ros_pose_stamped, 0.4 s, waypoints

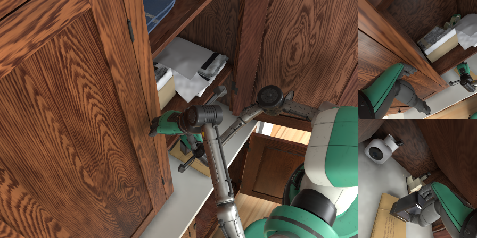R 566 -55 111, 26 -38 -89, 87 -30 39, 40, tips 15 15 124, 22 68 125, 4 72 125, -13 77 121, -27 74 110. L 424 186 588, 0 0 -100, -100 0 0, 96, tips 15 12 123, 21 -106 124, 4 -106 125, -13 -107 122, -28 -104 102. Camera 73 597 1423, 37 -45 -81, -82 -57 -6
right_pose: {position: {x: 0.5660, y: -0.0555, z: 0.1109}, orientation: {x: 0.805, y: 0.543, z: 0.001, w: 0.239}}
right_gripper: {position: 0.0402}
right_thumb: {thumb_x: 0.0150, thumb_y: 0.0150, thumb_z: 0.1242}
right_index: {index_x: 0.0216, index_y: 0.0684, index_z: 0.1252}
right_middle: {middle_x: 0.0041, middle_y: 0.0720, middle_z: 0.1250}
right_ring: {ring_x: -0.0126, ring_y: 0.0766, ring_z: 0.1213}
right_little: {little_x: -0.0273, little_y: 0.0740, little_z: 0.1096}
left_pose: {position: {x: 0.4239, y: 0.1857, z: 0.5883}, orientation: {x: -0.707, y: 0.707, z: 0.000, w: 0.000}}
left_gripper: {position: 0.0960}
left_thumb: {thumb_x: 0.0150, thumb_y: 0.0120, thumb_z: 0.1231}
left_index: {index_x: 0.0211, index_y: -0.1056, index_z: 0.1242}
left_middle: {middle_x: 0.0040, middle_y: -0.1062, middle_z: 0.1253}
left_ring: {ring_x: -0.0126, ring_y: -0.1069, ring_z: 0.1215}
left_little: {little_x: -0.0282, little_y: -0.1044, little_z: 0.1022}

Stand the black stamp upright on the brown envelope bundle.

right_pose: {position: {x: 0.5585, y: -0.0570, z: 0.0864}, orientation: {x: 0.806, y: 0.542, z: -0.013, w: 0.236}}
right_gripper: {position: 0.0253}
right_thumb: {thumb_x: 0.0162, thumb_y: 0.0339, thumb_z: 0.1213}
right_index: {index_x: 0.0211, index_y: 0.0578, index_z: 0.1225}
right_middle: {middle_x: 0.0041, middle_y: 0.0675, middle_z: 0.1239}
right_ring: {ring_x: -0.0125, ring_y: 0.0763, ring_z: 0.1213}
right_little: {little_x: -0.0268, little_y: 0.0737, little_z: 0.1095}
left_pose: {position: {x: 0.4236, y: 0.1857, z: 0.5884}, orientation: {x: -0.707, y: 0.707, z: 0.000, w: 0.000}}
